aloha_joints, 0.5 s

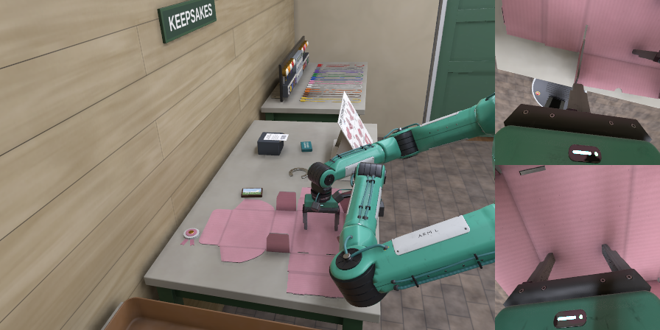R joints 53 25 -69 84 57 -90 -50, 608 -115 15, 0 0 -100, 97 23 0, 94. L joints 61 17 -83 109 63 -97 101, 444 -17 92, 0 0 -100, 23 -97 0, 0. Torso joints 671. Base. Camera 338 981 861, 39 -80 -46, -91 -40 -8
[1.068, 0.304, -1.441, 1.895, 1.106, -1.691, 1.757, 0.00, 0.930, 0.432, -1.202, 1.469, 0.991, -1.572, -0.876, 0.86, 0.671, 0.000, 0.000, 0.000]

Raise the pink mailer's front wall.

[1.122, 0.306, -1.411, 1.714, 1.143, -1.646, 1.587, 0.00, 0.920, 0.429, -1.209, 1.456, 0.982, -1.556, -0.880, 0.87, 0.669, 0.000, 0.000, 0.000]
